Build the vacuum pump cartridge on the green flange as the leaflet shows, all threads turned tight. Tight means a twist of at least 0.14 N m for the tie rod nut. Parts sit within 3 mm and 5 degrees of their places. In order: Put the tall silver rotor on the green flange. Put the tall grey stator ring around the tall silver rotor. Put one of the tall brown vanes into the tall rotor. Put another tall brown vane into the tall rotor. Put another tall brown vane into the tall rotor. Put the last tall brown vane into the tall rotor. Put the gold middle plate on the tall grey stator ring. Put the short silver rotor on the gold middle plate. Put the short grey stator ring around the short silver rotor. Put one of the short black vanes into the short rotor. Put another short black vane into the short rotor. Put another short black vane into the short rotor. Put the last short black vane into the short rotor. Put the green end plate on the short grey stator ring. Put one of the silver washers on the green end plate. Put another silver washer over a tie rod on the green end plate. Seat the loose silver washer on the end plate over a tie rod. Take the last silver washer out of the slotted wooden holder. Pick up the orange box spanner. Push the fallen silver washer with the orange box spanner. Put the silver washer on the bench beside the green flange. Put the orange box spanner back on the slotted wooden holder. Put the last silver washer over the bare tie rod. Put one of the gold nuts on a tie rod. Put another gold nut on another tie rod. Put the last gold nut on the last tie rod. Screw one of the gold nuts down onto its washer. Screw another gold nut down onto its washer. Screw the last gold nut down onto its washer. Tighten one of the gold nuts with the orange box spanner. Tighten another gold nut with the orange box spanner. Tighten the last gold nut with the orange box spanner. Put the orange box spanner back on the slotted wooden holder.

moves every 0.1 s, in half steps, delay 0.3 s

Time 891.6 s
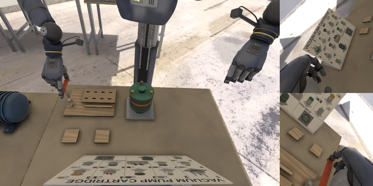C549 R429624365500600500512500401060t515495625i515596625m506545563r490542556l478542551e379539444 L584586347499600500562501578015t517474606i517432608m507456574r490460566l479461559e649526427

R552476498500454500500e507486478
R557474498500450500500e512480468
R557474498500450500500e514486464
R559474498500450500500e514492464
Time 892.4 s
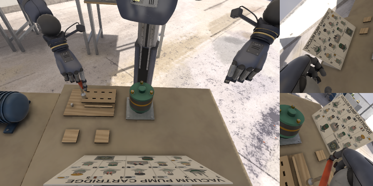C549 R450614365499600500571501430060t515495625i515596625m506545563r490542556l478542551e383533433 L584586347499600499562501578015t517474606i517432608m507456574r490460566l479461559e649526427

R558474500499450498500
R558476500500450500500
R557476498500450500500e535500448
R557476498500450500500 Le500498500
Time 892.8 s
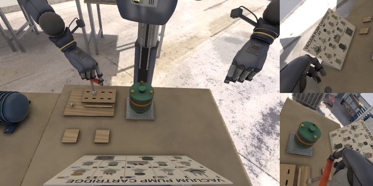C549 R463608365499600499592500462060t515495625i515596625m506545563r490542556l478542551e388534424 L584586346499600499562501578015t517474606i517432608m507456574r490460566l479461559e649526427

R559472498500450500500
R559474498500450500500
R558476500500450500500
R557476498500450500500
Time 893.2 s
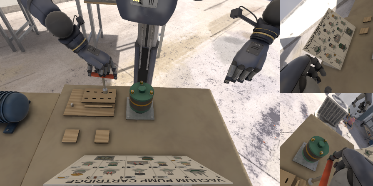C549 R476603364500600499600500499060t515495625i515596625m506545563r490542556l478542551e397534412 L584585346499600499562501578015t517474606i517432608m507456574r490460566l479461559e649525427

R557476498500450500500
R555476499500454500500
R550478500500458500500e563496457
R543484500500460500500e560494464
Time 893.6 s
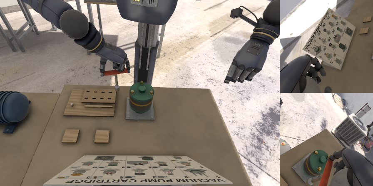C549 R489598364500600499593500537060t515495625i515596625m506545563r490542556l478542551e409536400 L584586347499600500562501578015t517474606i517432608m507456574r490460566l479461559e649525427

R534490501499464498500e551494472
R522500500500472500500e538502481
R512508499498476501500
R506516501498482501500
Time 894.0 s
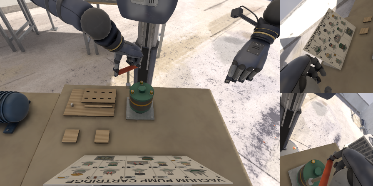C549 R500594364501600499576500565060t515495625i515596625m506545563r490542556l478542551e422536392 L584586347499600500562501578015t517474606i517432608m507456574r490460566l479461559e649526426

R501518502500490500500
R500514500
hold
hold
